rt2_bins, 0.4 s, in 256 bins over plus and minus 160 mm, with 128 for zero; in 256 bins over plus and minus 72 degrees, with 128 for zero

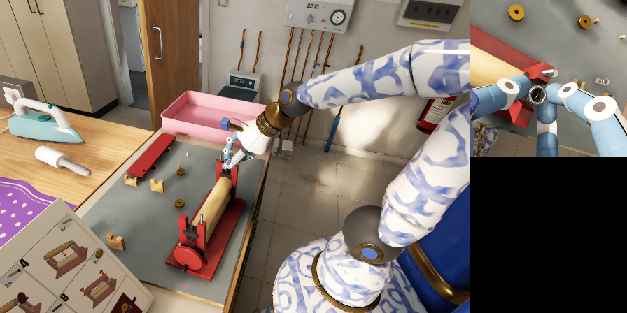R 334 -258 179, 49 -25 -84, -38 -92 5, 9, tips 0 -26 146, 6 1 147, -6 2 147. Base. Camera 390 320 621, -9 -80 -60, -100 6 8

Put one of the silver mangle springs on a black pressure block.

0 128 128 120 128 128 128 255 128 128 128 128 128 128 128 128 128 128 128 128
